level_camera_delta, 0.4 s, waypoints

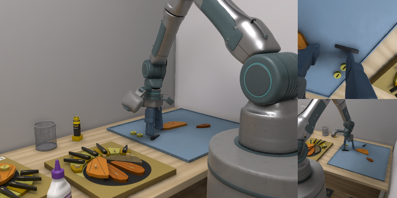R 6 443 1263, -6 99 -10, -44 -11 -89, 72. Base. Camera 472, 0 24 97, 100 0 0

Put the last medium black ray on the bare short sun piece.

R518492490 B500500500
